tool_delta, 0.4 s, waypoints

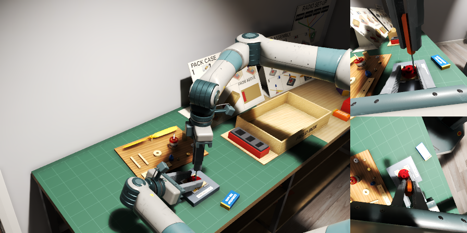R 103 704 786, 1 100 0, 11 0 -99, 20. L 99 787 802, 70 37 61, 66 0 -75, 45. Base. Camera 835, 3 56 83, 100 -5 0

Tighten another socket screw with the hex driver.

R499500504500500437480 L499500501500499500500 B500500500
